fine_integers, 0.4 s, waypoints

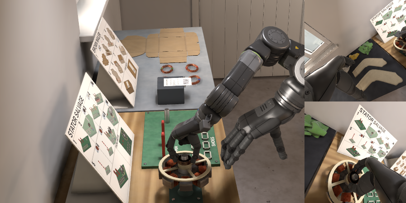R 654 -63 133, 0 0 -100, 93 -37 0, 35, tips 15 23 124, 24 73 125, 6 73 125, -10 41 58, -21 40 52. L 527 283 360, -1 0 -100, -100 0 1, 96, tips 15 12 123, 21 -106 124, 4 -106 125, -13 -107 122, -28 -104 102. Base. Camera 723 1145 939, 1 -89 -45, -100 1 -5
65366,-6277,13316,-26014,-17605,3,3518,1524,2261,12406,2397,7283,12510,628,7275,12504,-959,4063,5752,-2130,3997,5195,52745,28319,35985,22196,-22181,-61,9600,1507,1200,12308,2109,-10566,12424,398,-10619,12530,-1253,-10690,12154,-2813,-10437,10222,0,0,0

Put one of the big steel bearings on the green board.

65290,-6388,15066,-26011,-17608,2,2044,1600,3325,12205,2294,6700,12405,625,6731,12382,-1017,4173,5644,-2144,4134,5049,52729,28332,35992,22203,-22186,-87,9600,1507,1200,12308,2109,-10564,12424,398,-10618,12530,-1253,-10690,12154,-2813,-10437,10222,-10,-2,0
